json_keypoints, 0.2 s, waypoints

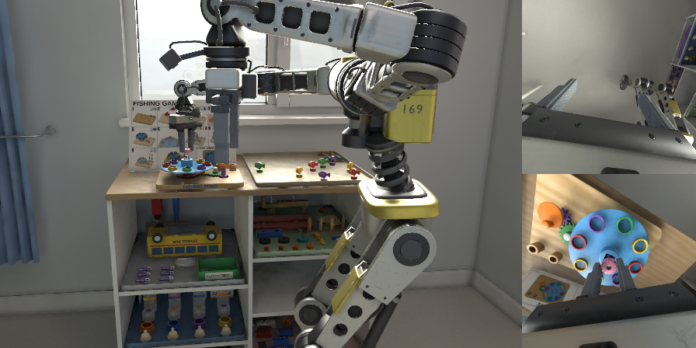R 575 -416 883, -1 1 -100, 63 78 0, 27. L 309 466 1060, 0 0 -100, 0 -100 0, 110. Base. Camera 214 1172 1197, 6 -97 -24, -100 -6 1
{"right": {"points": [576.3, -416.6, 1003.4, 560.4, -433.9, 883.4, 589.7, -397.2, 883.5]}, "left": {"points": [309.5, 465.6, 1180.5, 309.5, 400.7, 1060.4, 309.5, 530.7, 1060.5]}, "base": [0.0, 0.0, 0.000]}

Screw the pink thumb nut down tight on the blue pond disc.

{"right": {"points": [576.6, -417.2, 994.2, 563.1, -433.1, 874.2, 589.0, -400.9, 874.2]}, "left": {"points": [309.3, 465.5, 1180.4, 309.3, 400.6, 1060.4, 309.3, 530.6, 1060.5]}, "base": [0.0, -0.1, 0.000]}
